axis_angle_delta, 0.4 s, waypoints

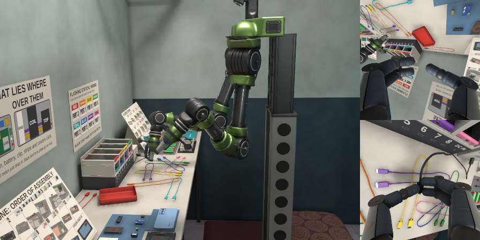R 571 -6 90, 36 -28 -89, 26 -89 39, 3, tips 0 -9 127, 12 10 131, -12 11 131. L 422 452 292, 57 -46 -68, 40 88 -26, 20, tips 0 19 129, 12 -17 130, -12 -17 130. Base. Camera 180 1829 735, 11 -97 -23, -99 -11 -3

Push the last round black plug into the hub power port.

right position: -0.5 -2.5 1.3; rotation: -0.40 -0.09 0.91 40.8; gripper: 0.0; thumb: 0.0 1.2 -0.8; index: 0.0 -1.2 -0.7; middle: 0.0 -1.2 -0.7
left position: 0.0 0.0 0.0; gripper: 2.0; thumb: 0.0 -0.1 0.0; index: 0.0 0.0 0.0; middle: 0.0 0.0 0.0
base: 0.0 0.0 0.0
